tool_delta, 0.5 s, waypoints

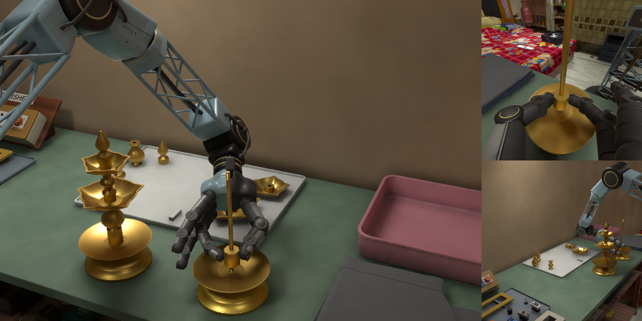R -32 688 950, 4 40 -92, -100 0 -4, 22, tips 0 -25 175, 30 97 176, 0 21 177, -30 94 176. Base. Camera 780, -1 46 89, 100 2 0

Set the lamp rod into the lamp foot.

R492501503500502499485t500528488i500500500m500459478r500500500
